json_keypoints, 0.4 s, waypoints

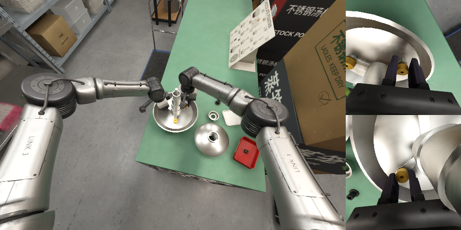R 598 -44 92, -19 1 -98, 4 100 0, 23. L 575 76 92, 9 -17 -98, 88 47 0, 24. Base. Camera 221 4 717, 43 3 -90, 6 -100 0
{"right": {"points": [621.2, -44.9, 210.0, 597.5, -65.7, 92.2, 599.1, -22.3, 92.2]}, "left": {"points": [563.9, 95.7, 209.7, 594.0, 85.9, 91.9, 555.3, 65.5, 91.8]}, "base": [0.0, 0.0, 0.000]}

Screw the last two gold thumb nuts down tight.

{"right": {"points": [609.8, -68.8, 210.0, 586.7, -59.9, 92.1, 600.7, -45.7, 92.2]}, "left": {"points": [590.5, 97.6, 209.7, 594.1, 73.1, 91.9, 574.8, 78.2, 91.9]}}
